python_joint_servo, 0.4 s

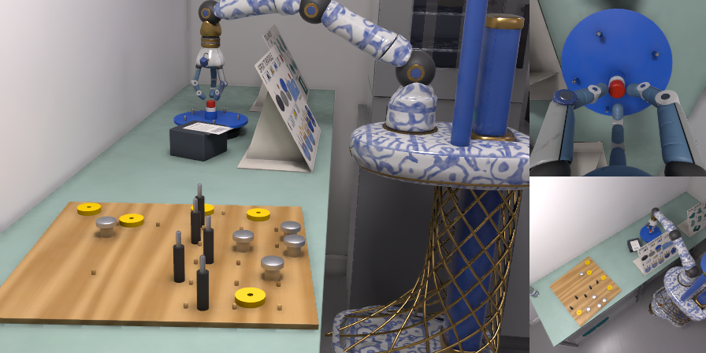R joints 3 55 -13 48 11 78 18, 673 -90 123, 1 0 -100, 86 -51 0, 31, tips 0 -24 146, 20 12 146, -19 11 146. Torso joints 583. Base. Camera 259 1891 530, 11 -94 -32, -99 -13 2
arm.servo_j([0.058, 0.955, -0.222, 0.838, 0.191, 1.359, 0.312])
arm.gripper.move(0.031)
arm.move_thumb(0.000, -0.024, 0.146)
arm.move_index(0.020, 0.012, 0.146)
arm.move_middle(-0.019, 0.011, 0.146)
torso.move(0.583)
base.move(0.000, 0.000, 0.000)

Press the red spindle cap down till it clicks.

arm.servo_j([0.058, 0.960, -0.221, 0.849, 0.191, 1.344, 0.311])
arm.gripper.move(0.036)
arm.move_thumb(0.000, -0.026, 0.146)
arm.move_index(0.023, 0.014, 0.146)
arm.move_middle(-0.023, 0.013, 0.146)
